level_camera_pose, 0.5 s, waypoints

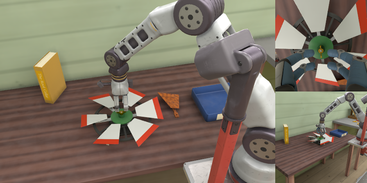R -97 759 846, -2 100 1, -8 -1 100, 30, tips 19 -23 131, 18 23 130, -18 23 130, -18 -23 130. Base. Camera 884, -2 63 78, 100 4 0
R476690461498600501492499600030t500500500i500500500m500500500r500500500 B500500500

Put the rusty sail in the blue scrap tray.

R500685476487599496490503599059t500484509i500516509m500516509r500484509
